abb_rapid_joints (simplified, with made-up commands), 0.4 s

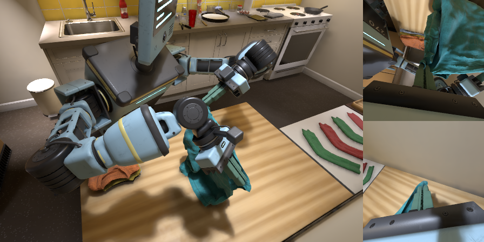R joints 141 35 -81 94 -112 77 -127, 675 -148 249, 73 12 -67, 15 -99 -1, 2. L joints 133 24 -62 84 134 -85 138, 468 -5 305, -35 -71 -61, 90 -44 0, 3. Torso joints 272. Base. Camera 704 -424 648, -46 57 -68, 75 66 4
T_ROB_R: MoveAbsJ [141.4,34.9,-80.9,94.3,-112.5,77.0,-127.5], v10, fine, tool0;
T_ROB_R: g_MoveTo 2.3;
T_ROB_L: MoveAbsJ [133.3,23.6,-61.5,83.5,134.0,-85.3,137.7], v10, fine, tool0;
T_ROB_L: g_MoveTo 2.7;
Set_torso [272.0];
Set_base [0.0,0.0,0.0];

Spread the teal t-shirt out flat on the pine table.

T_ROB_R: MoveAbsJ [137.1,29.8,-82.9,90.6,-114.4,74.0,-127.1], v150, fine, tool0;
T_ROB_R: g_MoveTo 0.0;
T_ROB_L: MoveAbsJ [129.9,31.0,-64.6,88.2,130.6,-87.0,133.7], v200, fine, tool0;
T_ROB_L: g_MoveTo 0.0;
Set_torso [275.9];
